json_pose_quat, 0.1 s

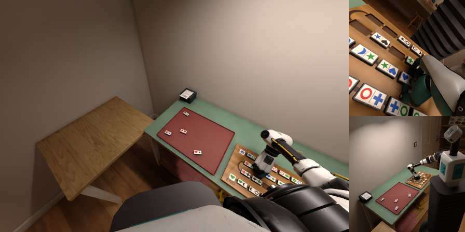R 163 -542 22, -1 0 -100, -65 76 1, 13, tips 17 27 106, 17 66 108, 6 45 63, -10 42 56, -22 42 51. Base. Camera 67 -23 744, 65 -14 -75, -21 -98 0
{"arm": {"position": [0.163, -0.542, 0.022], "rotation": [0.006, 0.344, -0.939, 0.000], "gripper": 0.013, "thumb": [0.017, 0.027, 0.106], "index": [0.017, 0.066, 0.108], "middle": [0.006, 0.045, 0.063], "ring": [-0.010, 0.042, 0.056], "little": [-0.022, 0.042, 0.051]}, "base": [0.000, 0.000, 0.000]}

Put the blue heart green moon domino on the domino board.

{"arm": {"position": [0.164, -0.541, 0.017], "gripper": 0.000, "thumb": [0.017, 0.032, 0.104], "index": [0.019, 0.059, 0.105], "middle": [0.006, 0.044, 0.063], "little": [-0.021, 0.041, 0.052]}}
